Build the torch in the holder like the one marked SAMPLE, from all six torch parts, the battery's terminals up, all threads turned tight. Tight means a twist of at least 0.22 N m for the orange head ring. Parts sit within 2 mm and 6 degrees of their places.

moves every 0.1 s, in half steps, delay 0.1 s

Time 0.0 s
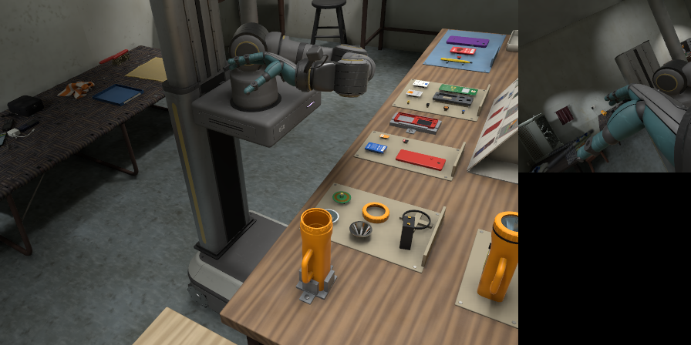C536 R481585452406517470467478592080t513490603i518589604m503590605e546609516

hold
R506498497504496499500t500506501i500494501m500494500
R515496492508492499500t500511501i500489501m500488500
R530496483516484497500t500511501i500488501m500488500
R543496477522476498500t500512500i500489500m500488500
R554500471528468497500t500503500i500499500m500499500
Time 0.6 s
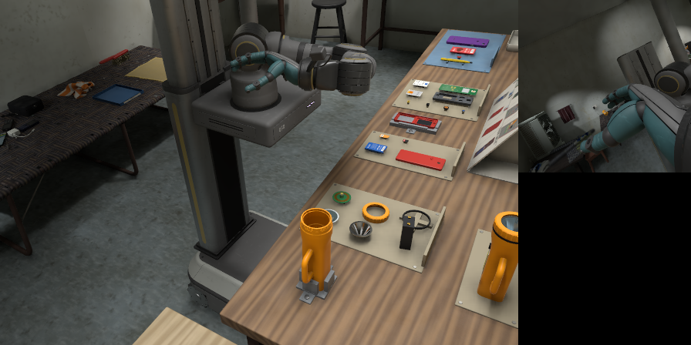C536 R484584451408519466462474589065t513500605i518577606m503578605e546608518

R560504468532464497500t500513500i500493500m500496500
R561510466534462497500t500504500i500497500m500496500
R559514466536462496500
R558520468536462494500t500505500i500497500
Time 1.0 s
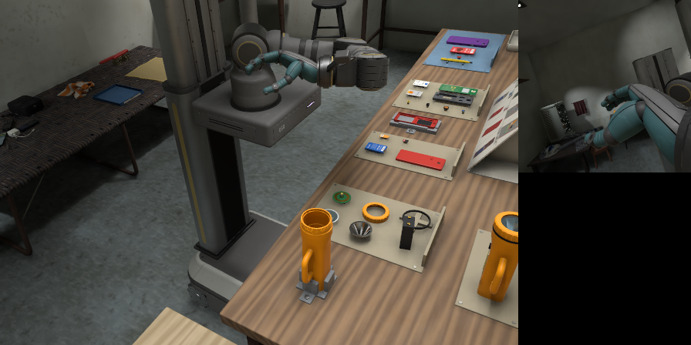C536 R494586445416528453446460574050t513509605i518571606m503573605e548606525

R554524469536462494500t501515498i500491499m500495499
R550528472534462495500t500499500i500500499m500499500
R548532472534462497500t500494500i500503500
R548536472534462497500
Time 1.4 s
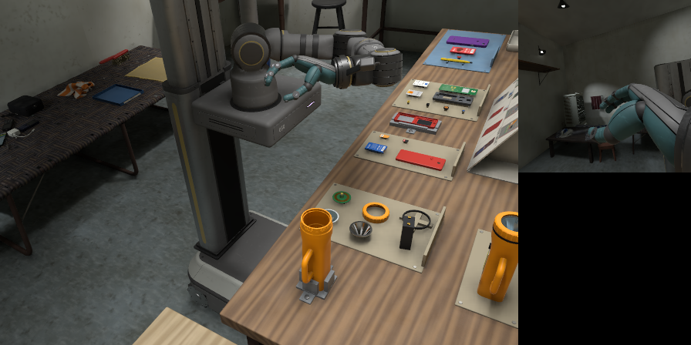C536 R503590440428540444431450553040t513515604i518567605m504569605e548603531

R548540472534462497500m500501500
R548544472536462494500
R548546470536462494500
R548548470536462494500
